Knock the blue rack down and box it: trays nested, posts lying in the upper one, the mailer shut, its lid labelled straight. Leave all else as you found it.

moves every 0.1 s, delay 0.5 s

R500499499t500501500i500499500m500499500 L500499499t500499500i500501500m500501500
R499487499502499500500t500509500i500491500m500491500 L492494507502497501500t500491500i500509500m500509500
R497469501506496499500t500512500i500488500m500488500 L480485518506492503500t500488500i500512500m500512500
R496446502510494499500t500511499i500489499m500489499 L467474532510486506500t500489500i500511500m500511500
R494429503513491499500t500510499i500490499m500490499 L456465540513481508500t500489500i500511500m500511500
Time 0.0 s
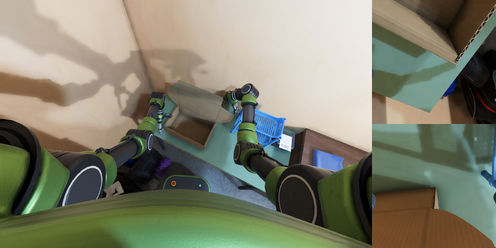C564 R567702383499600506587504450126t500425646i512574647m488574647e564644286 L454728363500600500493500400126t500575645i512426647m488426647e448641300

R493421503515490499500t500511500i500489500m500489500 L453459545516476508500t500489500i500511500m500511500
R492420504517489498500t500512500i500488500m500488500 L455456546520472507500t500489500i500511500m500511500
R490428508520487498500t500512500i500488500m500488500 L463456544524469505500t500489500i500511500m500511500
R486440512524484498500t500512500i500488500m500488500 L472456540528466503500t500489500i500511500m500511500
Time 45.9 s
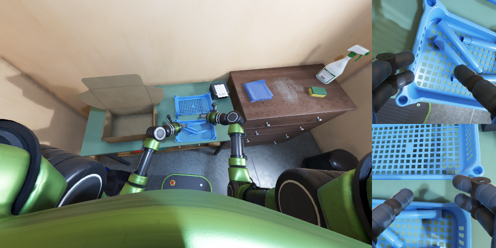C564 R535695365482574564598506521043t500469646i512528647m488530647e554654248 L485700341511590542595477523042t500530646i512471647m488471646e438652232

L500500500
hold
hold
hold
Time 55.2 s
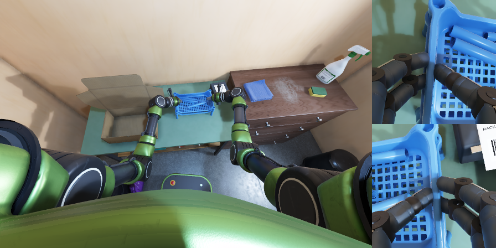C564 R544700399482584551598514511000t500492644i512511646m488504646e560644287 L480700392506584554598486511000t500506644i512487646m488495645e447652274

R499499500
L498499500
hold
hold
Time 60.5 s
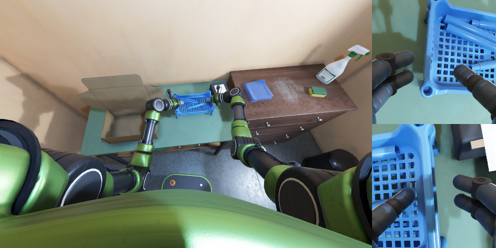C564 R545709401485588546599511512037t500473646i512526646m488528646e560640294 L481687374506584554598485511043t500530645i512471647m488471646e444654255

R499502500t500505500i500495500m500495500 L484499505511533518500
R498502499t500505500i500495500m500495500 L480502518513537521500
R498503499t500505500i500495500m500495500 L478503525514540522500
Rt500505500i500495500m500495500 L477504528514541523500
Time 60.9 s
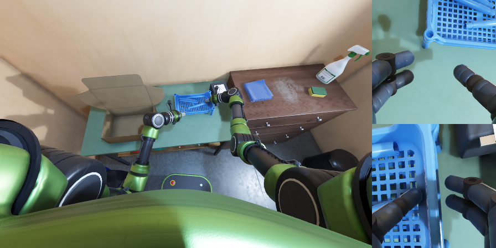C564 R544710401485588544599510512023t500479645i512519647m488519646e560640296 L483680353507583556599489504043t500531645i512470647m488470646e440653238

Rt500505500i500495500m500495500 L476504529514542523500
Rt500505500i500500499m500495500 L477504528513540522500
Rt500505500i500500499m500495500 L479503525512537520500
Rt500505500m500495500 L483502520509530517500
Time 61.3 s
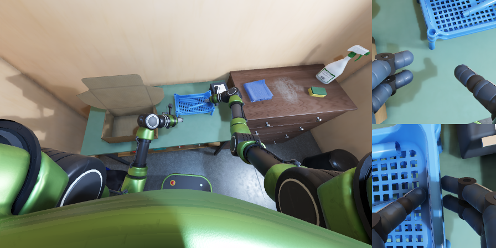C564 R543710401485588544599510512013t500484645i512513647m488514646e560640296 L478679354512577563594511469044t500531645i512470647m488470646e443654243

Rt500505500m500500499 L490501513506519511500
Rt500502499i500497499m500497499
Rt500508496i500492497m500492496
Rt500515492i500485494m500485493 L500499500
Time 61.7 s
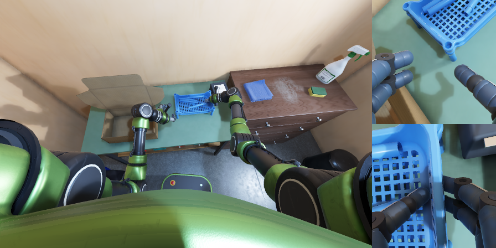C564 R543710402485588544599511512006t500488646i512512647m488509647e560640296 L471681363523571567565539435044t500531645i512470647m488470646e444654255

Rt500522488i500481491m500481490
Ri500483492
R499497497t500520490
R498489496t500519490m500481491
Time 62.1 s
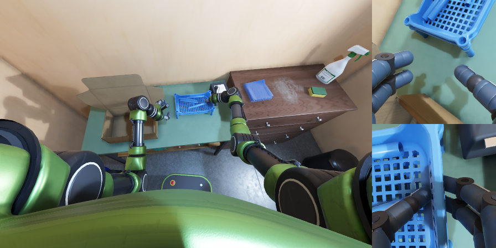C564 R543710401485588544599511512004t500489646i512513647m488508647e560640296 L468681367529570566545550426044t500531645i512470647m488470646e444654260

R496477496500501500500
R495465495500502500500
R494454493500504502500i500485493
R493444491501507503500
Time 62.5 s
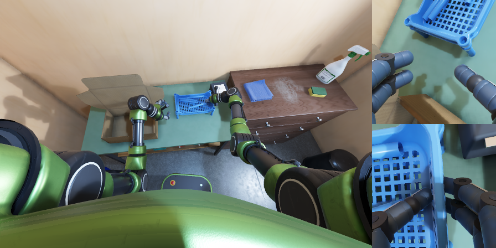C564 R543710401485588544599511512000t500491644i512510646m488507646e560640295 L467681367529570566545551426044t500531645i512470647m488470646e444654260

R492437491501509504500i500487494
R492435490501510505500t500520489
R493437487501510505500i500489495
R494441482501510505500
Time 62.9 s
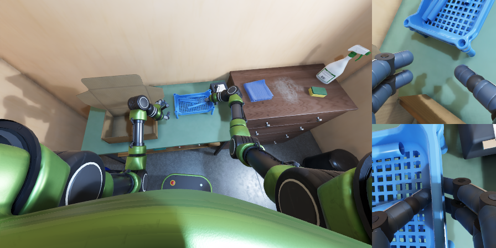C564 R542705400486589544599511511000t500491644i512509645m488507646e559641292 L467681367529570566545551426044t500531645i512470647m488470646e444654259

R496452470501509505500t500522488i500490496m500482491
R499462459501507505500i500491496
R503476446500506504500
R506486437500504503500
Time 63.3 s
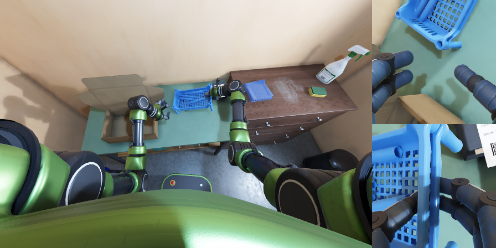C564 R539684397487588546599514501000t500489645i512507645m488507646e557645285 L467681367529570566545551426044t500531645i512470647m488470646e444654260

R507493431500504503500
R508496427500503502500
R508496426500503502500i500491497
R508497427500503502500
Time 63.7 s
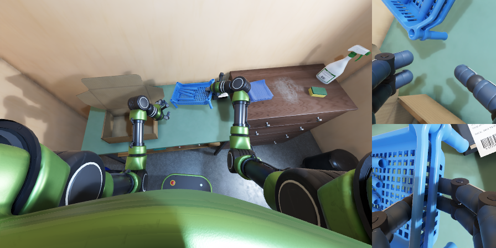C564 R538669388487587548598519492001t500489645i512507644m488507646e557650275 L467681367529570566545551426044t500531645i512470647m488470646e444654260

R507497432500503502500
R506498439500503502500t500523487
R505498457
R503499475
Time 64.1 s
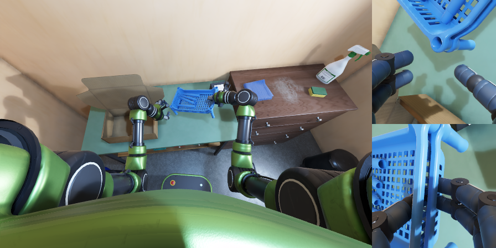C564 R540666369488586549597521488001t500489645i512507644m488507646e556653260 L467681367529570566545551426044t500531645i512470647m488470646e444654260

hold
hold
hold
hold
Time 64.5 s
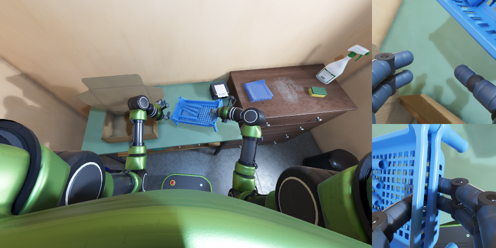C564 R543665346488586549596522484001t500489645i512507645m488507646e552654235 L467681368529570566545551426044t500531645i512470647m488470646e444654260

Ri500492497
R499499499501500501500
hold
R500499499501500503500
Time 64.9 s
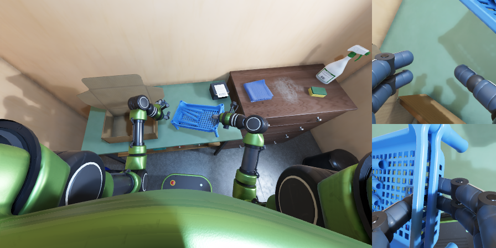C564 R544665342488586549596523483001t500489645i512507645m488507646e552654233 L467681368529570566545551426044t500531645i512470647m488470646e444654260

R501497499502499507500
R502496499503499511500
R502495499504499514500
R501495498503499513500
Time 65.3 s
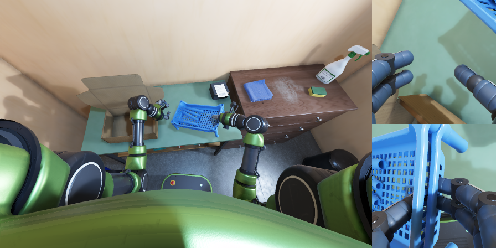C564 R544665342488586549596523483001t500489645i512507645m488507646e552654233 L467681368529570566545551426044t500531645i512470647m488470646e444654260

hold
hold
R500499499501500502500
hold
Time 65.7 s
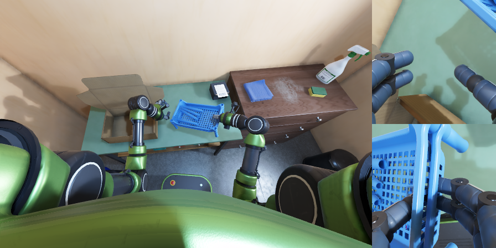C564 R544665342483585550595528484001t500489645i512507645m488507646e551653232 L467681368529570566545551426044t500531645i512470647m488470646e444654260

hold
Ri500493497
Rt500524486
hold
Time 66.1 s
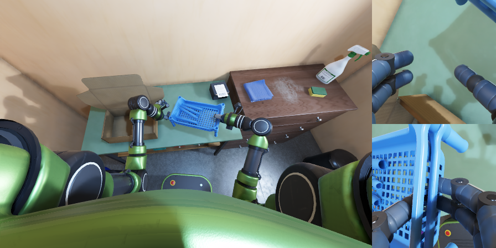C564 R544664342474581552591538486001t500489645i512507645m488507646e550653232 L467681368529570566545551426044t500531645i512470647m488470646e444654260

hold
hold
hold
Ri500493498
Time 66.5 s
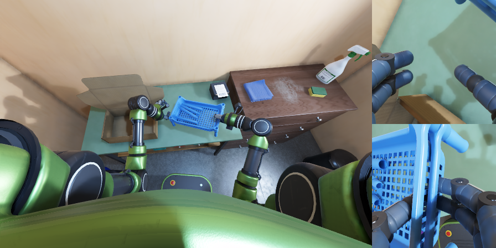C564 R544664342474581553591539486001t500489645i512507645m488507646e550653232 L467681368529570566545551426044t500531645i512470647m488470646e444654260

B499500502
B499501505
B498502508
B498502511
Rm500482492 B497502513
B497502514
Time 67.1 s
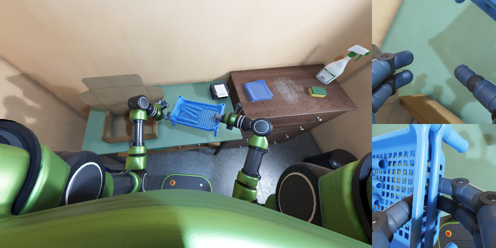C564 R544664342474581553591539486001t500489645i512507645m488507646e550653232 L467681368529570566545551426044t500531645i512470647m488470646e444654260

B497502515
B497503516
B496503517
B496503517
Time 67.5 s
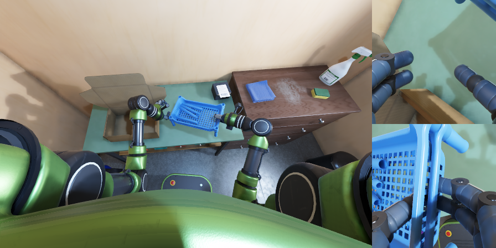C564 R544664342474581553591539486001t500489645i512507645m488507646e550653232 L467681368529570566545551426044t500531645i512470647m488470646e444654260

B496502516
B497502515
B497502514
B498502513
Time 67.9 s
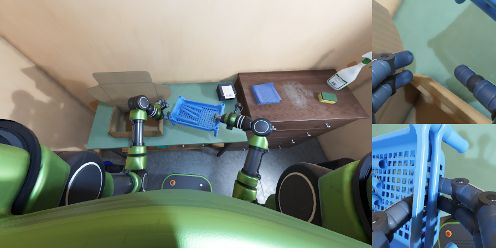C564 R544664342474581553591539486001t500489645i512507645m488507646e550653232 L467681368529570566545551426044t500531645i512470647m488470646e443654260

Ri500493498 B498502511
B498502508
B498501505
hold
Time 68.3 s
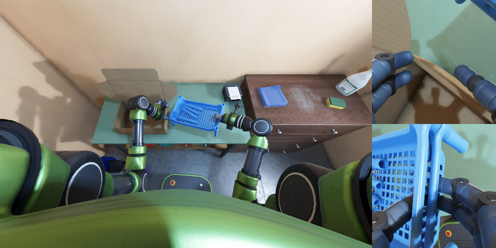C564 R544664342474581553591539486001t500489645i512507645m488507646e550653232 L467681368529570566545551426044t500531645i512470647m488470646e444654260

B500500502
B500501503
B499501505
Rt500524486 B498501508
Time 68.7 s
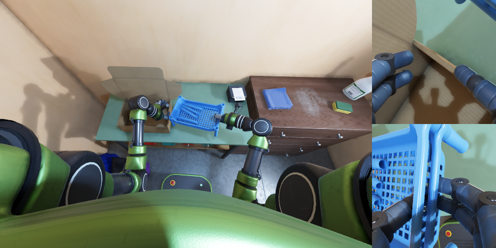C564 R544664342474581552591539486001t500489645i512507645m488507646e550653232 L467681368529570566545551426044t500531645i512470647m488470646e444654260

Rt500524485i500494498 B498502511
B497502513
B497502514
B496502516
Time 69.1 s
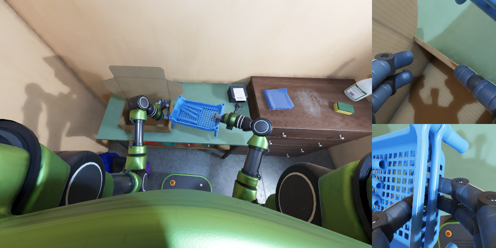C564 R544664342474581553591539486001t500489645i512507645m488507646e550653232 L467681368529570566545551426044t500531645i512470647m488470646e444654260

B496503517
B496503517
B497503516
Rt500524485 B497503516
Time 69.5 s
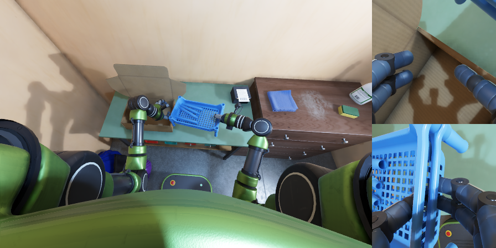C564 R544664342474581553591539486001t500489645i512508645m488507646e550653232 L467681368529570566545551426044t500531645i512470647m488470646e444654260

B497502515
B497502514
B497502512
B498502510
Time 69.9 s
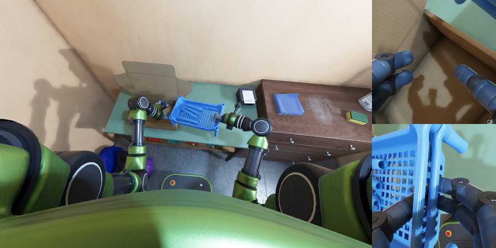C564 R544664342474581553591539486001t500489645i512508645m488507646e550653232 L467681368529570566545551426044t500531645i512470647m488470646e444654260

B499501507
B499501504
hold
B499500502
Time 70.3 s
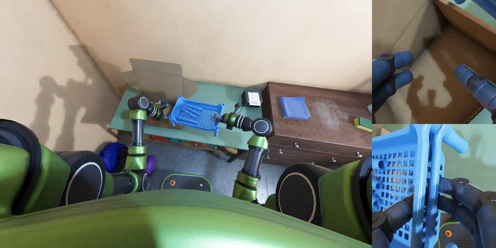C564 R544664342474581553591539486001t500489645i512508645m488507646e550653232 L467681368529570566545551426044t500531645i512470647m488470646e444654260

B499500504
B499501507
Rt500525485 B498502509
B497502511
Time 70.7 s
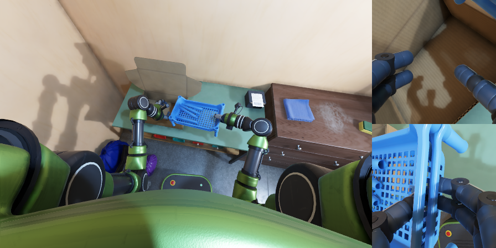C564 R544664342474581553591539486001t500489645i512508645m488507646e550653232 L467681368529570566545551426044t500531645i512470647m488470646e444654260

B497502513
B497502515
B497503517
B497503517
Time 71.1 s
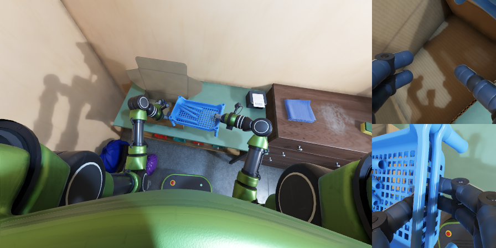C564 R544664342474581553591539486001t500489645i512508645m488507646e550653232 L467681368529570566545551426044t500531645i512470647m488470646e443654260

B496503517
B496502516
B497502515
B497502514
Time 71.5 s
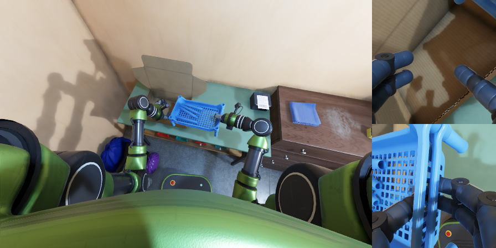C564 R544664342474581553591539486001t500490645i512508645m488507646e550653232 L467681368529570566545551426044t500531645i512470647m488470646e444654260

B497502513
B498502510
B499502508
B499501505
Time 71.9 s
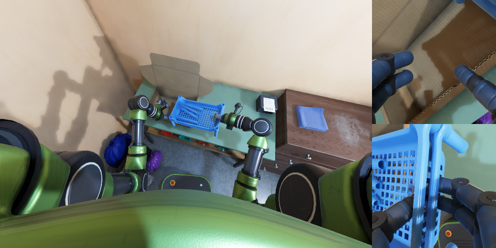C564 R544664342474581553591539486001t500490645i512508645m488507646e550653232 L468681368529570566545551426044t500531645i512470647m488470646e444654260

hold
hold
Ri500494499
hold
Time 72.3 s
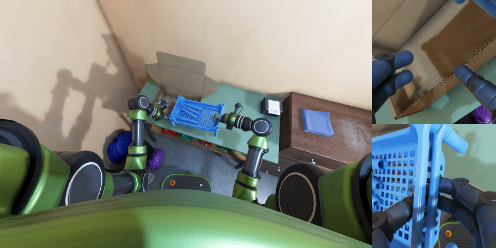C564 R544664342474581553591539486001t500490645i512508645m488507646e550653232 L467681368529570566545551426044t500531645i512470647m488470646e444654260

hold
R500499499500500500500i500494498
hold
R500499499
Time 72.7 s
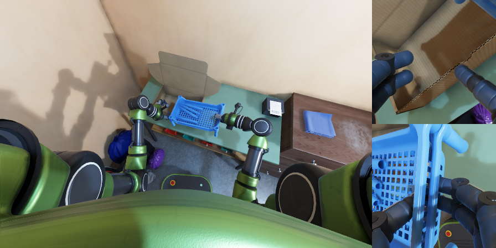C564 R544664342474581553591539486001t500490645i512508645m488507646e550653232 L467681368529570566545551426044t500531645i512470647m488470646e444654260

hold
Rm500482492
hold
R497499502 L495500497501502502500t500495500i500505500m500504500
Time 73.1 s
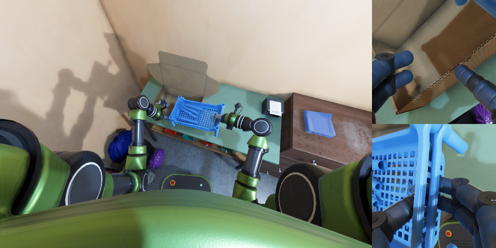C564 R544664342474581552591538486001t500490645i512508646m488507646e550653232 L467681368529570566545551426044t500531645i512470647m488470646e444654260

R488500514t500525484 L482503491504507508500
R477502527 L466506483508514516500m500504500
R467503540 L451509475511520523500t500497499
R460503548501500500500 L442511471513524528500t500499500m500500501
R456503553 L440512470513526530500t500498500i500502500m500501500
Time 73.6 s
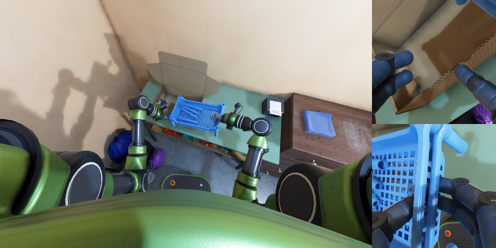C564 R544664342474581552591538486001t500490645i512508646m488507646e550653232 L467681368529570566545551426044t500531645i512470647m488470646e444654260

R454503555501501500500 L450512476512525529500t500501501i500501500m500501500
R454503556 L475511491510519523500
R456503554 L501508507507513516500i500499500
R460502549 L524506521504507509500
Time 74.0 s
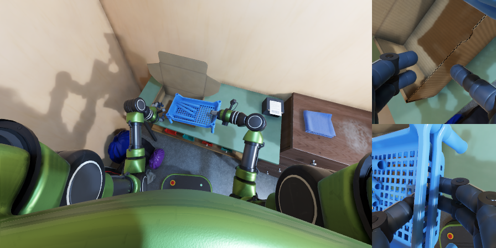C564 R537665351474581552591538486001t500490645i512508646m488507646e553654240 L456683363528569567523563426034t500526645i512475647m488474646e444654253

R467502541 L533503525
R478500526 L527501518501501502500
R489499512501500500500 L515500509
hold
